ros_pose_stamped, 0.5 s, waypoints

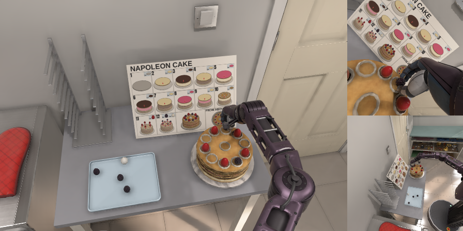R 674 -258 932, 0 -1 -100, 95 32 0, 17, tips 12 24 105, 20 54 105, 6 53 105, -8 35 51, -18 34 46. Base. Camera 43 -89 1721, 65 3 -76, 3 -100 -1
pose: {position: {x: 0.6738, y: -0.2577, z: 0.9325}, orientation: {x: 0.583, y: 0.813, z: -0.002, w: 0.002}}
gripper: {position: 0.0173}
thumb: {thumb_x: 0.0123, thumb_y: 0.0237, thumb_z: 0.1045}
index: {index_x: 0.0202, index_y: 0.0543, index_z: 0.1053}
middle: {middle_x: 0.0057, middle_y: 0.0529, middle_z: 0.1051}
ring: {ring_x: -0.0079, ring_y: 0.0348, ring_z: 0.0509}
little: {little_x: -0.0178, little_y: 0.0338, little_z: 0.0461}
base: {forward: 0.0000, left: 0.0000, turn_left: 0.000}

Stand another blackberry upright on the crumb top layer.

pose: {position: {x: 0.6735, y: -0.2579, z: 0.9198}, orientation: {x: 0.583, y: 0.813, z: 0.003, w: 0.002}}
gripper: {position: 0.0181}
thumb: {thumb_x: 0.0123, thumb_y: 0.0227, thumb_z: 0.1045}
index: {index_x: 0.0202, index_y: 0.0553, index_z: 0.1052}
middle: {middle_x: 0.0057, middle_y: 0.0540, middle_z: 0.1051}
ring: {ring_x: -0.0080, ring_y: 0.0349, ring_z: 0.0507}
little: {little_x: -0.0176, little_y: 0.0333, little_z: 0.0466}
base: {forward: -0.0001, left: 0.0001, turn_left: 0.000}
